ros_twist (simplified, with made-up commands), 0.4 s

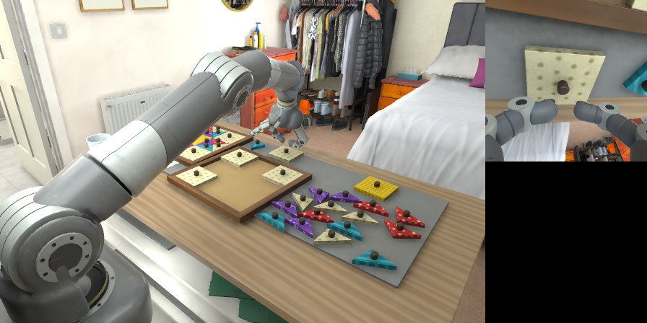R 891 155 58, 34 18 -92, -10 98 16, 17, tips 0 -21 158, 30 124 157, 0 19 161, -30 123 159. Base. Camera -46 -461 533, 67 59 -44, 66 -75 -1

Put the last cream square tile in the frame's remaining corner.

twist: {linear: {x: -0.001, y: 0.003, z: -0.050}, angular: {x: 0.00, y: 0.00, z: 0.00}}
gripper: {position: 0.015}
thumb: {thumb_x: 0.000, thumb_y: 0.006, thumb_z: 0.000}
index: {index_x: 0.000, index_y: 0.000, index_z: 0.000}
middle: {middle_x: 0.000, middle_y: -0.005, middle_z: 0.000}
ring: {ring_x: 0.000, ring_y: 0.000, ring_z: 0.000}
cmd_vel: {linear: {x: 0.000, y: 0.000}, angular: {z: 0.000}}
